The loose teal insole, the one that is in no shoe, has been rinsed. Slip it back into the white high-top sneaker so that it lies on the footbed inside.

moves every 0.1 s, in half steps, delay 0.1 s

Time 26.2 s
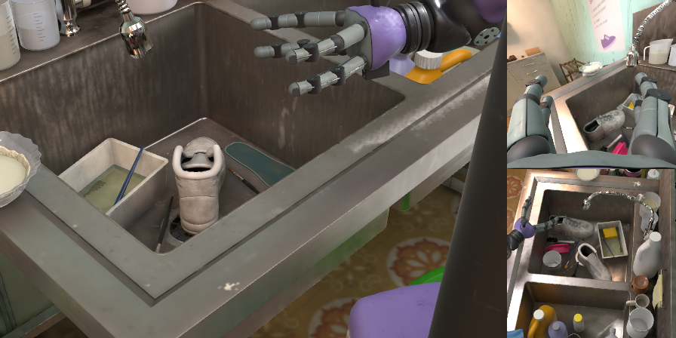C538 R510605438404507473475521595126t518426647i518574647m482574647r482426647e576527415

hold
R498506510505502497500t500506500i500494500m500494500r500506500
R496514522511504492500t500512500i500489500m500489500r500511500
R493526538518504486500t500511500i500489500m500489500r500511500
R491534552524506481500t500509499i500490499m500490499r500511499
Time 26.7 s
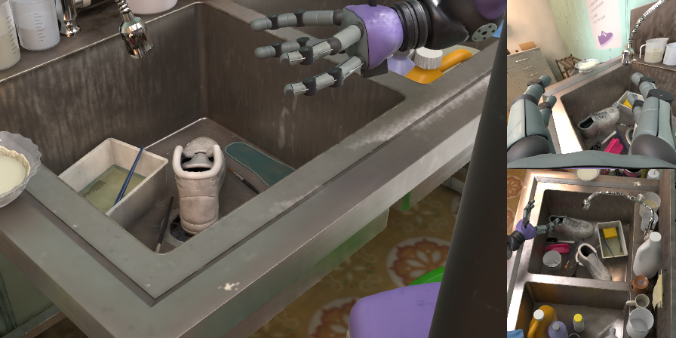C538 R509608443404515476478514597111t518437647i518564647m482564647r482436647e575528415

R491540559527508479500t500506500i500489500m500489500r500511500
R489540560527508479500t500505500i500489500m500489500r500511500
R489540560528506476500t500506500i500488500m500488500r500512500
R489540560528506476500t500507500i500489500m500489500r500511500
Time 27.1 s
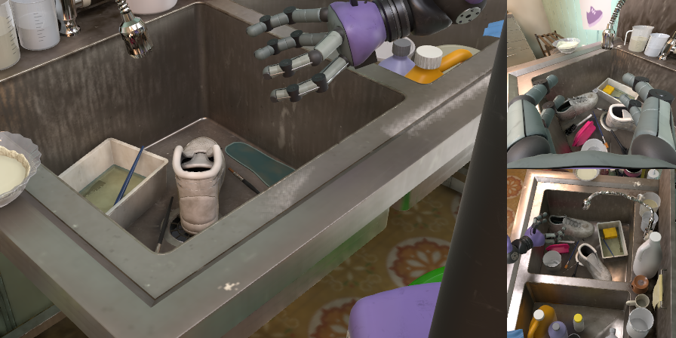C538 R507618457407534486484497599091t518444647i518551647m482551647r482449647e570529417

R489540560528504476500t500508500i500489500m500489500r500511500
R489540560527504474500t500508500i500489500m500489500r500511500
R489540560527504474500t500508500i500495500m500495500r500505500
R489540560524502474500t500509500i500495500m500495500r500505500
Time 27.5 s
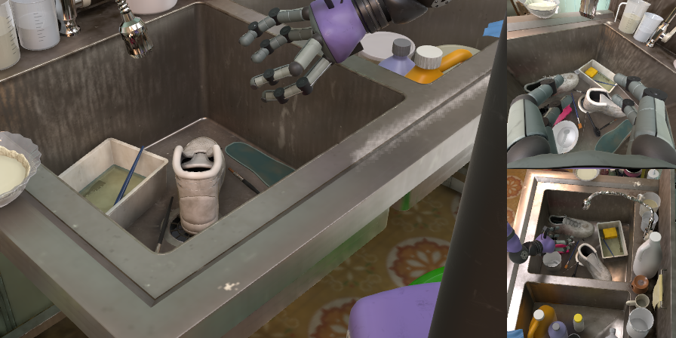C538 R504628471415553497484479596069t518454647i518539647m482539647r482462647e565532419

R489540560524500474500t500509500e458516506
R486540559526500473500t500502500i500492499m500492499r500508499
R486540559526500473500t500514497i500475494m500475494r500525494
R489540560524498472500t500501500i500498500m500498500r500501500
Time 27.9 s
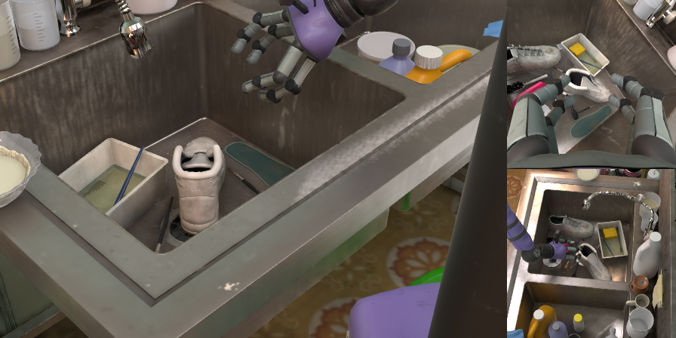C538 R502638485427568508477465591051t518463646i518529646m482529646r482471646e556537421

R489542560523498470500t500501500i500507501m500507501r500493501
R487542557521498471500
R490546553521496471500
R493554547520496469500
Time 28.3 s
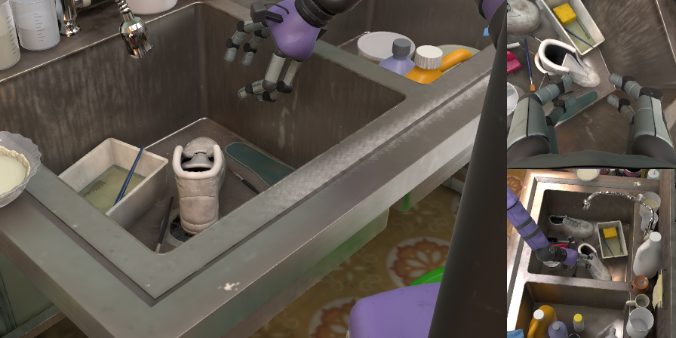C538 R500648498444581518466457584055t518464646i518535647m482535647r482465647e546545423

R495560541520496469500
R495562537520494469500
R498566535517494468500
R497568533514494467500
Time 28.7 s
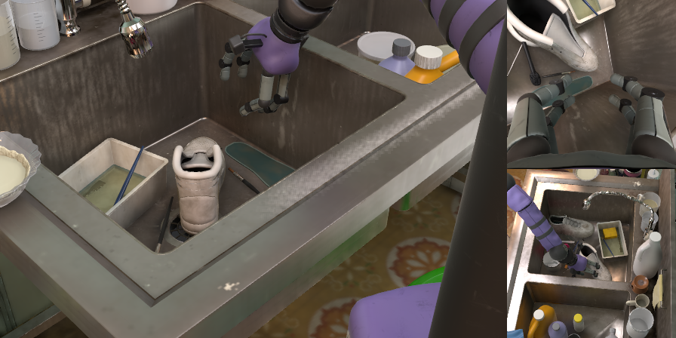C538 R500660506460588527453455576056t518464646i518536647m482536647r482464647e537553424

R497568533514494467500
R498566535514494467500
R498558530514494470500
R498546522510496477500
